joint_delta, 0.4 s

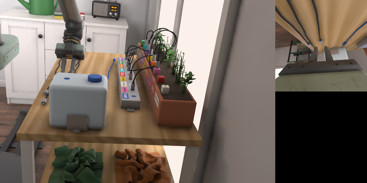R joints 35 47 44 131 -85 75 -9, 399 -131 67, -5 -69 -72, 100 -9 2, 23. Torso joints 516. Base. Camera 540 -1276 470, 12 92 -37, 99 -9 10

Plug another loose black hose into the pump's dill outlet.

R480539467491468508519500 B500500500
